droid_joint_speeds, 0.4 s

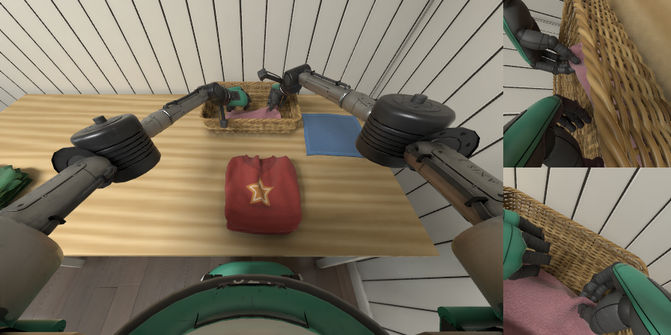R joints 84 9 -89 31 76 -40 31, 742 -83 61, 1 21 -98, 100 -1 1, 2, tips 16 43 122, 21 61 126, 4 59 125, -13 55 122, -28 56 109. L joints 76 6 -77 28 92 -26 -77, 765 63 45, 60 16 -78, -32 95 -5, 53, tips 15 -13 124, 21 -80 126, 4 -81 125, -12 -82 122, -28 -83 109. Torso joints 259. Base. Head 0 49. Camera 124 0 501, 57 0 -82, 0 -100 0

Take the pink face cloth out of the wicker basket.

[0.00, 0.00, 0.00, -0.01, 0.00, 0.00, 0.00, 1.00, 0.000, 0.000, 0.000, 0.000, 0.000, 0.000, 0.000, 0.000, 0.000, 0.000, 0.000, 0.000, 0.000, 0.000, 0.000, 0.04, -0.07, -0.25, -0.17, 0.47, 0.09, -0.27, 0.45, 0.000, 0.000, 0.000, 0.000, 0.000, 0.000, 0.000, 0.000, 0.000, 0.000, 0.000, 0.000, 0.000, 0.000, 0.000, 0.001, 0.000, 0.000, 0.000, 0.00, 0.00]
